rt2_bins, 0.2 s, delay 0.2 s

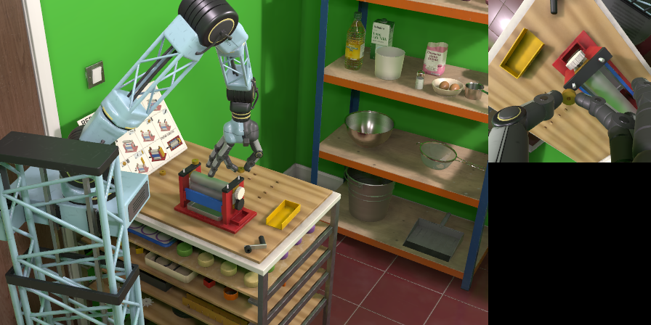R 501 -301 205, -1 1 -100, -39 92 1, 17, tips 0 -23 175, 30 100 175, 0 18 177, -30 101 174. Base. Camera -1330 -820 1347, 83 23 -51, 27 -96 0

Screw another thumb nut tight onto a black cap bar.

0 128 128 128 129 127 129 250 128 128 128 128 128 128 128 128 128 128 128 128 128 128 128
